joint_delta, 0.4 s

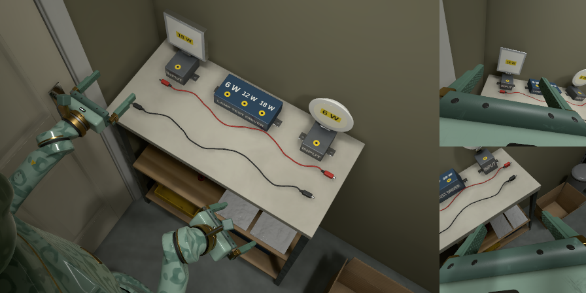R joints -6 6 -23 120 -2 -88 -113, 418 -198 982, 70 -22 -68, -31 -95 -1, 110. L joints -9 6 -3 118 -7 -25 -155, 494 255 1093, 100 3 -7, 3 -100 1, 110. Torso joints 483. Base. Camera 125 -368 2166, 34 26 -91, 60 -80 0

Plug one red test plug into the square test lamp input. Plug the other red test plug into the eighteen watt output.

R501500500499500500500500 L501500500499500500500500 B542488510
